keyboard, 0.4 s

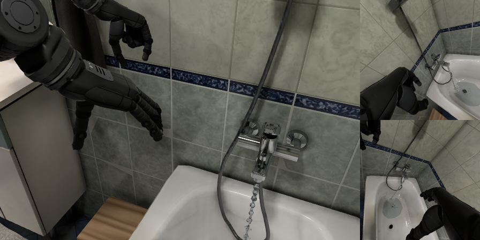R -101 319 405, 0 100 0, 93 0 36, 96, tips 15 -12 123, 21 106 124, 4 106 125, -13 107 122, -28 104 102. L -103 318 681, 9 99 -8, -85 3 -53, 23, tips 15 -20 124, 15 -73 125, 6 -44 74, -10 -40 66, -21 -39 60. Camera 1550, 0 58 81, 100 0 0

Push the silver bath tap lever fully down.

L> d87 f21 s4 k8 q6 l9 x10 thumb -1 -3 1 index 0 -3 1 middle 0 0 -1 ring 0 0 1 little 0 -1 1
